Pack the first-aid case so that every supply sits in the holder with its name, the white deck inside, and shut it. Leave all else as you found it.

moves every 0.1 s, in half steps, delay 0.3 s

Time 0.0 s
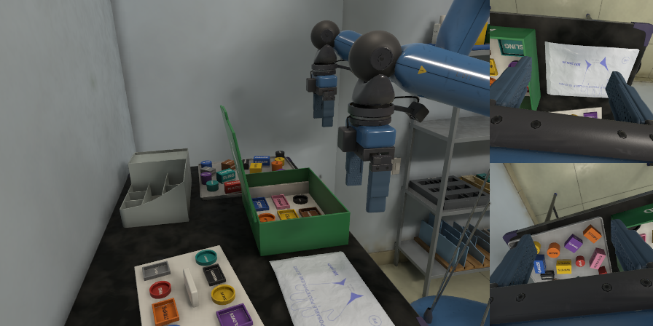C521 R556567497500600500503500400094e632533491 L551573389500600500504500400094e629530383

hold
L513498490
L532498475
L552498459
L567496449
L572496444500500502500
L574496442
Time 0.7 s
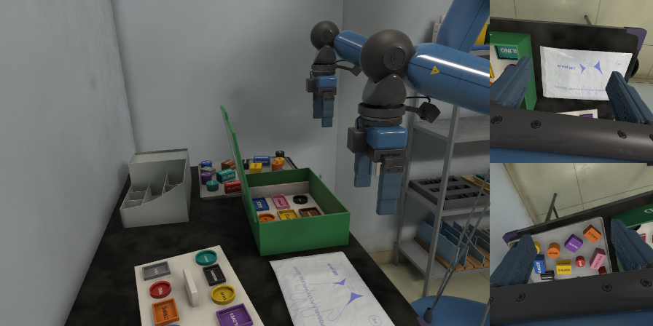C521 R556567497500600500503500400094e632533491 L557573384500600500504500400094e635533381

L574496442498500500500
L574496442
L574496444
L570498444
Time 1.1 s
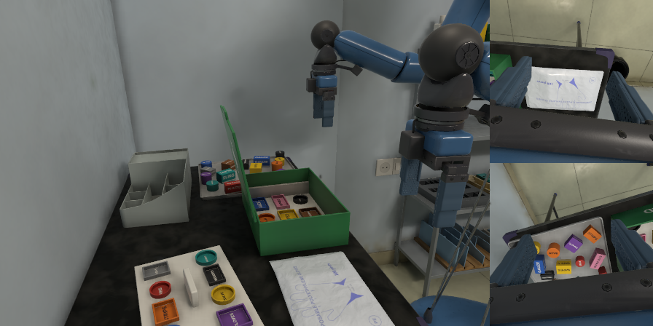C521 R556567497500600500503500400094e632533491 L576572370498600500504500400094e651536379

L561498452
L549498462498500500500
L530498475
L513500490
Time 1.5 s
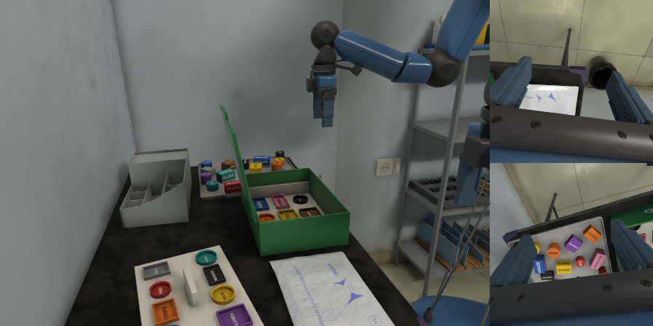C521 R556567497500600500503500400094e632533491 L591571359498600500504500400094e664537381

hold
hold
hold
B501499500
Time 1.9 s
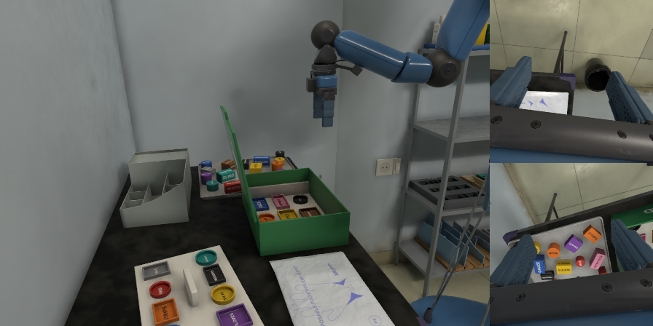C521 R556567497500600500503500400094e632533491 L594571357498600499504499400094e667537382

B505498501
B511496503
B516494505
B520493506
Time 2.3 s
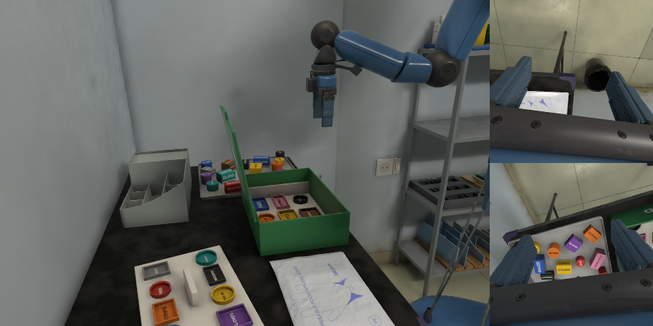C521 R555567497500600500504500400094e631533491 L593571357498600499504499400094e666537382

B525491506
B529490507
B531489509
B533488510
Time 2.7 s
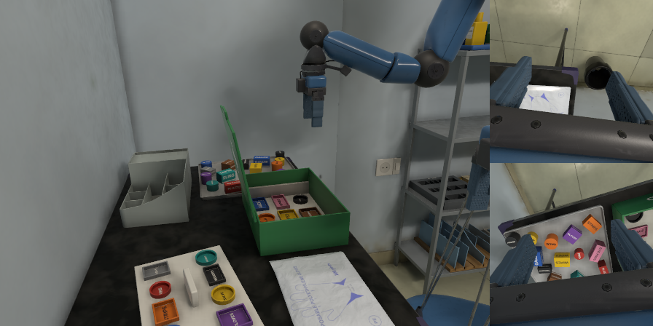C521 R545567498500600500505500400094e621533493 L586571358498600499505499400094e658537385

B536487510
B537486510
B538486510
B537486510
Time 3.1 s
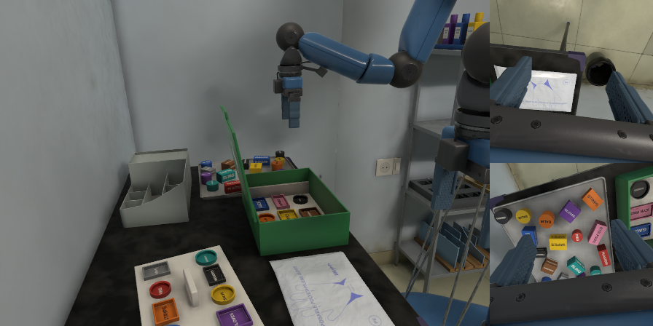C521 R526567499500600500509500400094e604533496 L571571360498600499509499400094e644537389

B537487510
B535488510
B533488509
B529489508
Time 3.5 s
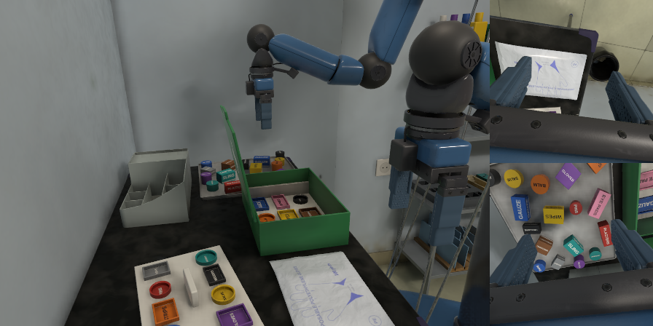C521 R509567500500600500511500401094e585533499 L558571363499600499511499401094e629537393

R502498500 B526491507
B522492506
B518493505
B513495504
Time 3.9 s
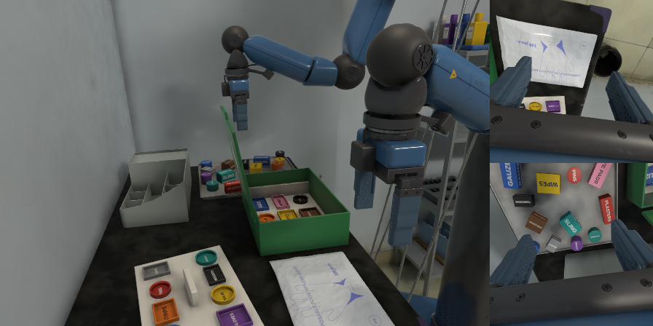C521 R493567499500600500514500401094e570533501 L546571364499600499514499401094e616537396

B508497502
hold
hold
hold
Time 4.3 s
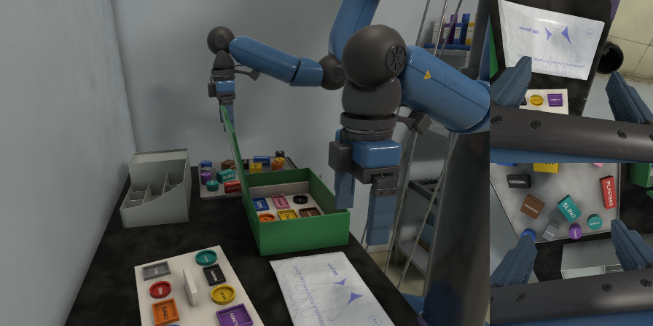C521 R486567499500600500515500401094e562533501 L540571364499600499515499401094e610537397

hold
hold
hold
hold
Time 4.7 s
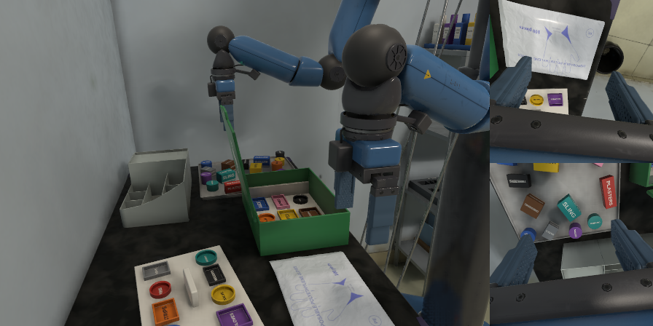C521 R487567499500600500515500401094e563533501 L541571364498600499515499401094e610537397

hold
hold
L502500500
R500506500e500508500 L500508500e500508500
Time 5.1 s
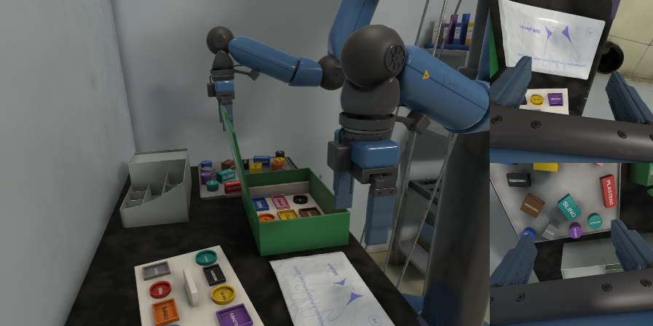C521 R486567499500600500515500401094e563533501 L540571364499600499515499401094e610537397

R500518500e500518500 L500516500e500518500
R500520500e500520500 L500518500e500520500
hold
R500500500
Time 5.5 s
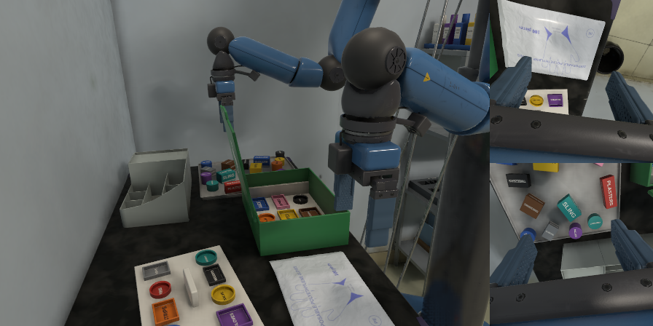C521 R487569499500600500515500401094e563534501 L541573364499600499515499401094e610539397

hold
hold
hold
R500500500500500502500
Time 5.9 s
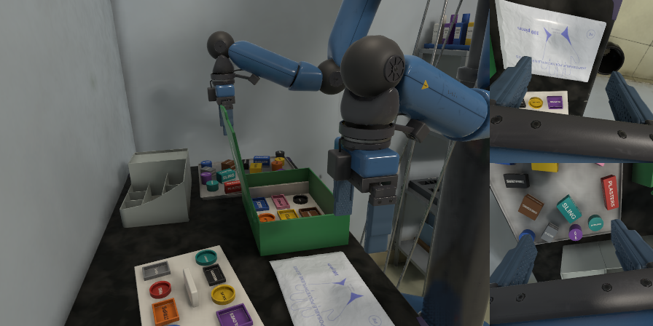C521 R487570499500600500515500401094e563536501 L541574364499600499515499401094e610540397

R498500500500500504500
L500500500
R500498506500504502500
R499500524500512502500
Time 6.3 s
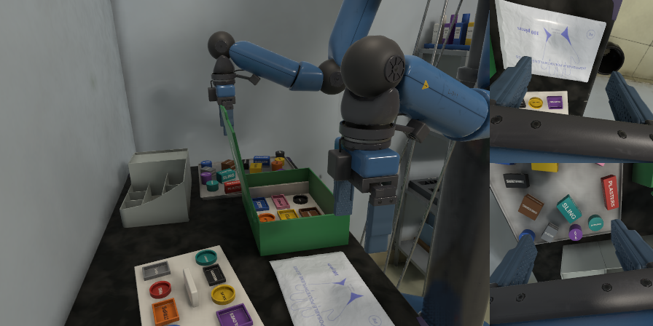C521 R486570499499600500515500401094e563536501 L541574364499600499515499401094e610540397

R498500544500522500500
R499502558500530498500
R497506564500534498463
R497522560500534498500
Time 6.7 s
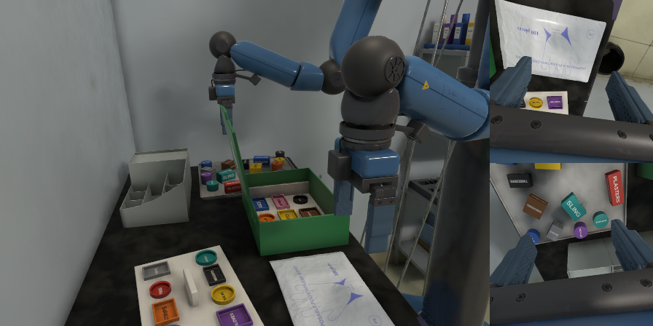C521 R486570504498600500506500400094e563536503 L541574364499600499515499401094e610540397

R498542550500536498500
R499556534500536498500
R501564522500536500500
R501568514500536502500
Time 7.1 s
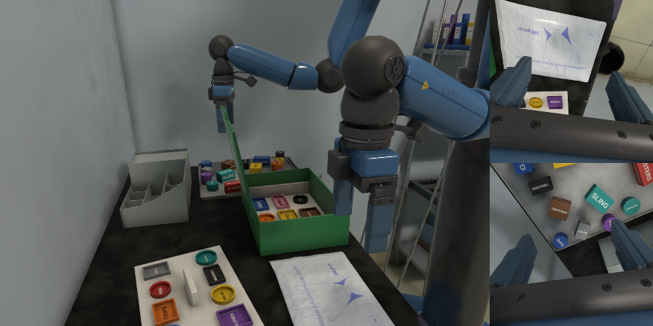C521 R485575517500600500479500402084e562535506 L540574364499600499515499401094e610540397

R500568508500536502500
R500564506500534500500
R500556502500528500500
R498532500502516502500
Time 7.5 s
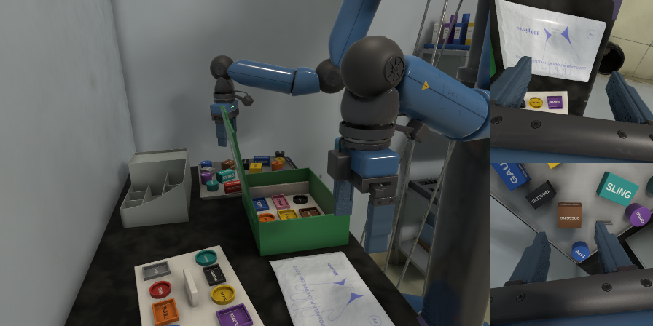C521 R485591521500600500452500412057e564536507 L541574364499600499515499401094e610540397

hold
R500500500500500500500
hold
hold
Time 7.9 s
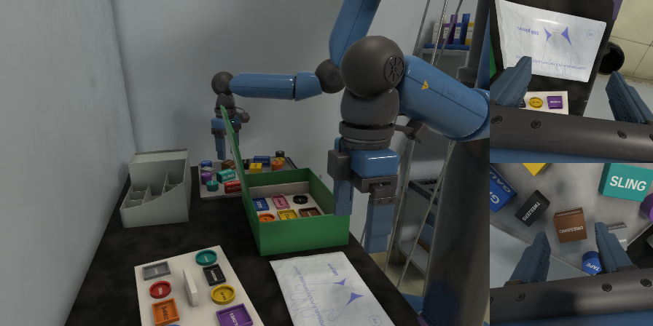C521 R485599521500600500441500420057e564536507 L540574364499600499515499401094e610540397

R502514500500498500500
R502528500500496500500
R502530500
R500524500
R500518500
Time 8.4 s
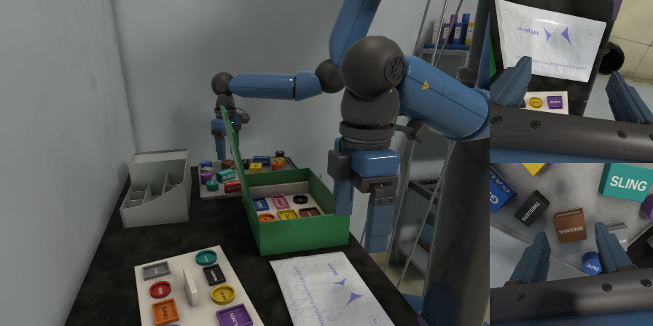C521 R485602521500600500442500419057e564536507 L541574364499600499515499401094e610540397

R500510500
R500504500
hold
R500500500
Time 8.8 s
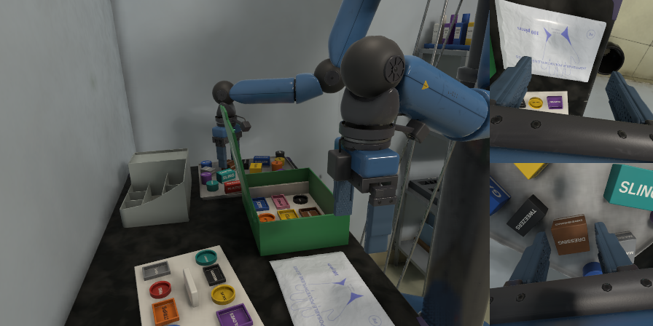C521 R485606521500600500442500418057e563536507 L541574364499600499515499401094e610540397

R500500500500500500480
hold
hold
hold
hold
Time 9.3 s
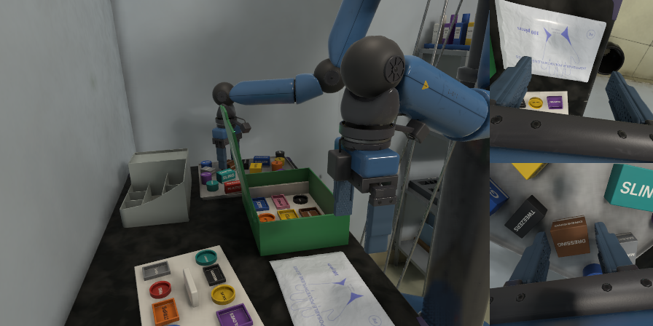C521 R485606521500600500442500418041e563536507 L541574364499600499515499401094e610540397

hold
R502484498500498500500
R504458494500492500500
R513436481500486500500
R524426463500482500500
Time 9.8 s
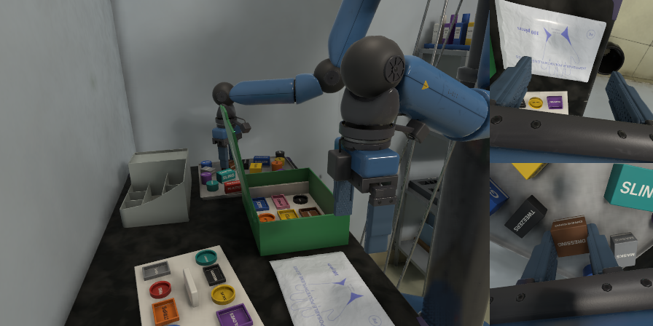C521 R485604521500600500443500418039e563536507 L540574364499600499515499401094e610540397

R536432442500480500500
R545448426500480500500
R552468418500480498500
R554482414498480498500
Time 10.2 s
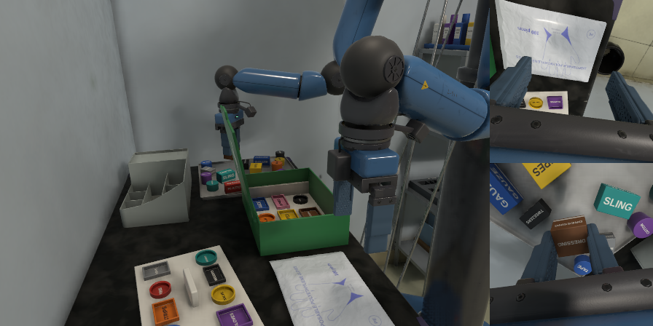C521 R491589511499600500455500411039e570538505 L541574364499600499515499401094e610540397

R554492412498480498500
R556498409500480500500
R556500409500480500500
R556500409498482498500
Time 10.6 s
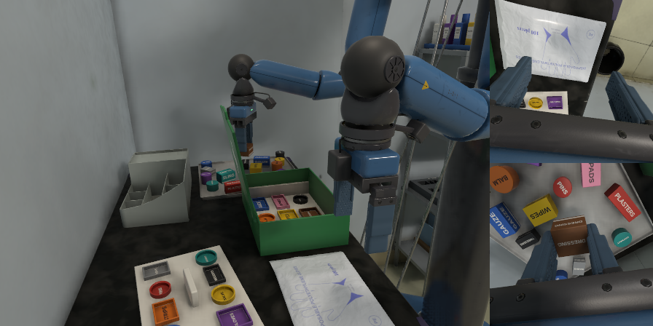C521 R504585492500600500470500405039e581539502 L541574364499600499515499401094e610540397

R554502410498482498500
R554502410498480500500
R556502409498480500500
R556504411500480500500
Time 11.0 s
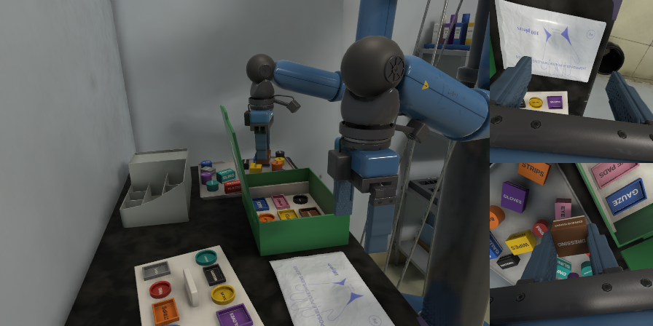C521 R515585475500600500482500402039e589540502 L541574364499600499515499401094e610540397

R554510412500480498500
R554518412498480498500
R548528418498480500500
R541542432498482500500
